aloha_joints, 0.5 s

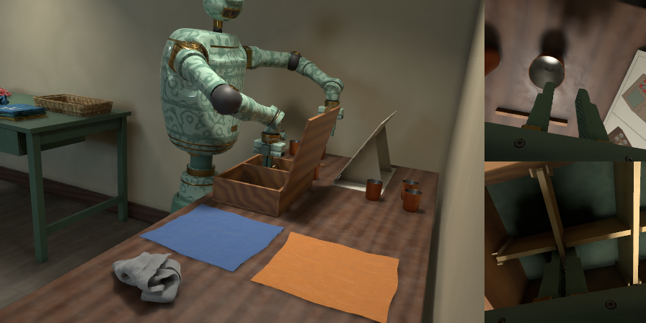R joints 74 37 -102 114 91 -92 22, 356 -142 49, -1 -3 -100, 100 -3 -1, 4. L joints 97 62 -112 95 -115 82 98, 464 376 130, 0 -1 -100, 100 -4 0, 27. Torso joints 384. Base. Camera 846 -1551 516, -37 89 -28, 91 40 7
[1.685, 1.077, -1.949, 1.665, -1.999, 1.436, 1.705, 0.24, 1.290, 0.640, -1.783, 1.995, 1.596, -1.612, 0.390, 0.03, 0.384, 0.000, 0.000, 0.000]

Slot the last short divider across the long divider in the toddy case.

[1.683, 1.073, -1.948, 1.660, -1.997, 1.436, 1.702, 0.24, 1.267, 0.634, -1.784, 1.967, 1.571, -1.593, 0.369, 0.00, 0.384, 0.000, 0.000, 0.000]
